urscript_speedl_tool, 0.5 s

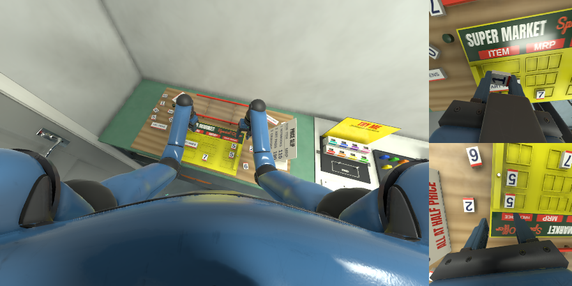R 166 744 413, -16 97 -16, -99 -16 3, 54. L -141 742 474, 0 100 0, 81 0 -58, 39. Base. Camera 1668, 0 90 44, 100 0 0

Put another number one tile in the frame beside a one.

speedl(in_tool([-0.104, -0.243, -0.087, 0.10, -0.13, -0.30]), a=5) # right
rq_move(109) # right
speedl(in_tool([0.033, 0.133, -0.035, 0.00, 0.00, 1.77]), a=5) # left
rq_move(174) # left
set_base([0.000, 0.000, 0.000])
